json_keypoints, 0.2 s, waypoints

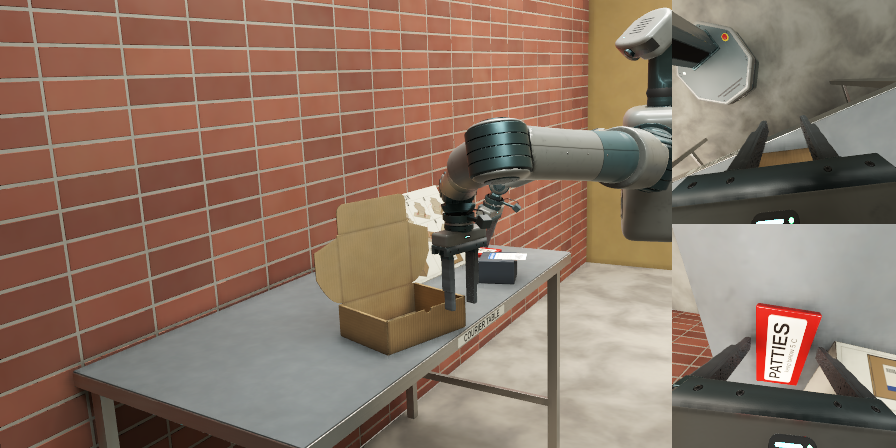R 651 -642 24, 33 -6 -94, 16 99 0, 122. L 442 321 144, 0 0 -100, 45 89 0, 60. Base. Camera 37 1721 624, 44 -88 -20, -90 -44 -6
{"right": {"points": [610.7, -635.5, 137.1, 639.2, -712.1, 24.3, 662.5, -572.4, 24.1]}, "left": {"points": [442.7, 320.8, 263.9, 460.2, 356.3, 143.8, 424.7, 285.1, 143.9]}, "base": [0.0, 0.0, 0.000]}

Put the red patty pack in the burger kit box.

{"right": {"points": [610.4, -635.5, 132.1, 642.0, -693.4, 19.3, 660.0, -591.4, 19.5]}, "left": {"points": [442.0, 320.9, 263.6, 459.9, 356.3, 143.6, 424.5, 285.0, 143.7]}, "base": [0.0, 1.0, 0.000]}
